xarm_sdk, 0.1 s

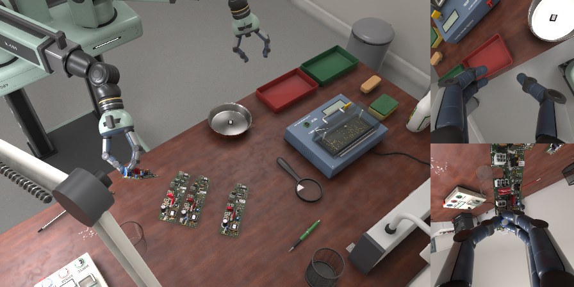R 667 -63 219, 78 -28 -56, 49 83 25, 3, tips 0 -11 144, 12 8 145, -12 12 146. L 496 527 180, 38 15 -91, -51 -79 -34, 50, tips 0 34 146, 12 -33 147, -12 -33 147. Camera 1271 -249 1071, -49 38 -79, 61 79 1
right.set_servo_cartesian([666.8, -63.4, 218.9, 155.7, 51.9, 130.1])
right.set_gripper_position(23)
right.move_thumb(0.0, -10.8, 144.2)
right.move_index(11.5, 7.8, 145.3)
right.move_middle(-11.5, 11.5, 145.7)
left.set_servo_cartesian([496.4, 527.1, 179.7, -159.4, -12.9, -37.9])
left.set_gripper_position(336)
left.move_thumb(0.0, 34.2, 145.6)
left.move_index(11.5, -32.9, 146.6)
left.move_middle(-11.5, -32.6, 147.0)

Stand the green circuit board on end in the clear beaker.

right.set_servo_cartesian([688.4, -85.8, 235.6, 153.9, 64.2, 130.0])
right.set_gripper_position(0)
right.move_thumb(0.0, 13.8, 130.3)
right.move_index(11.5, -9.6, 136.5)
right.move_middle(-11.5, -10.3, 134.9)
left.set_servo_cartesian([496.4, 527.3, 179.6, -159.4, -12.9, -37.9])
left.set_gripper_position(337)
left.move_thumb(0.0, 34.3, 145.5)
left.move_index(11.5, -33.1, 146.5)
left.move_middle(-11.5, -32.9, 147.0)
